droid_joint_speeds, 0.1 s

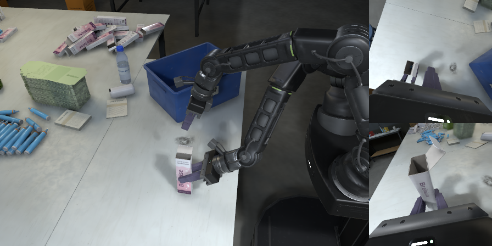R joints -47 67 -7 95 -109 45 139, 603 141 838, 82 -2 -57, -2 -100 0, 27. L joints -52 36 -41 92 -3 46 18, 604 62 1007, 34 0 -94, 0 -100 0, 0. Torso joints 547. Camera 441 822 1714, 16 -73 -67, -98 -19 -3

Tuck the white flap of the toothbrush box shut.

[0.00, 0.00, 0.00, 0.00, 0.00, 0.00, 0.00, 0.81, 0.03, 0.00, 0.01, 0.03, 0.00, -0.04, -0.02, 1.00, 0.000]
